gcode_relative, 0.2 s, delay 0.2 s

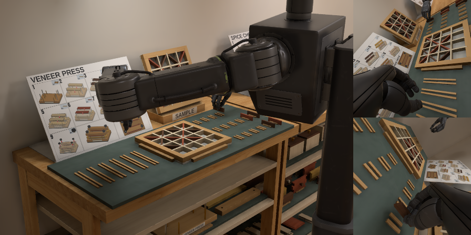R 496 -479 52, 29 0 -96, 30 95 9, 2, tips 12 32 105, 17 46 104, 4 46 104, -8 33 56, -18 33 51. L 520 108 164, 0 0 -100, -49 87 0, 13, tips 13 -27 105, 20 -52 106, 5 -52 105, -8 -34 56, -18 -33 50. Base. Camera -320 1216 705, 48 -80 -35, -86 -51 0

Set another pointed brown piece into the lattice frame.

T1 G91 G1 X-10.8 Y40.6 Z5.4 A-1.0 B-0.1 C-6.0 S0.0
T2 G91 G1 X-0.3 Y0.1 Z0.1 A0.0 B0.0 C0.0 S12.8
